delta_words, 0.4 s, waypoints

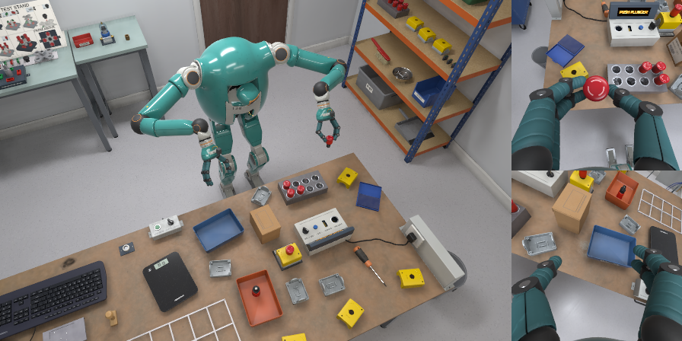R -151 1334 935, 34 72 -61, -67 -26 -69, 104, tips 0 -61 146, 12 60 146, -12 60 146. L 360 1337 1164, 21 72 -66, -95 0 -30, 27, tips 0 22 145, 12 -22 146, -12 -21 146. Base. Camera 1564, 0 81 59, 100 -1 0

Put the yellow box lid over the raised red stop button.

R right 1 tipaway 0 open 1t500500500i500500500m500500500 L right 1 tipaway 0 close 14t500485495i500513496m500511497 B495536500
